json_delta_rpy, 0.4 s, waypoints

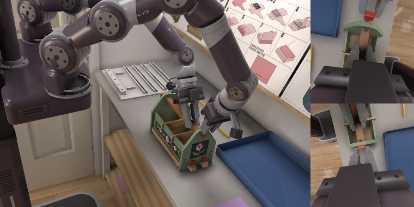R 426 -373 185, 4 43 -90, 100 -6 1, 17. L 430 -290 145, -3 -49 -87, -100 5 0, 19. Base. Camera -105 -937 734, 43 73 -53, 88 -47 7

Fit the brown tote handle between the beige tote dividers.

{"right": {"position": {"x": 0.0, "y": 2.8, "z": -0.6}, "rotation": {"roll": 0.2, "pitch": 0.0, "yaw": 0.0}, "grip": 0.00}, "left": {"position": {"x": -0.8, "y": -14.9, "z": -0.2}, "rotation": {"roll": 0.1, "pitch": 0.1, "yaw": 0.0}, "grip": 0.00}, "base": {"forward": 0.0, "left": 0.2, "turn_left": 0.0}}
